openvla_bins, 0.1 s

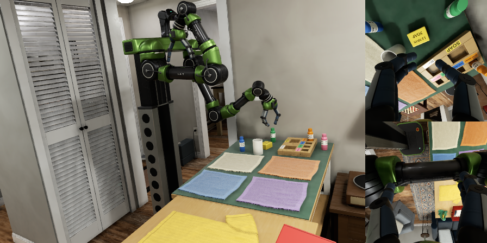R -13 -328 1455, 12 97 22, 84 2 -54, 126, tips 0 -75 146, 12 74 147, -12 74 147. L 546 8 1740, 13 97 22, 97 -16 17, 37, tips 0 28 146, 12 -27 147, -12 -27 147. Base. Camera 1437, -12 -97 -22

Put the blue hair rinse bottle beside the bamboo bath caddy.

128 128 128 128 128 128 255 128 128 128 128 128 128 128 128 128 112 130 129 129 131 129 79 128 128 128 128 128 128 128 127 128 128 128 128
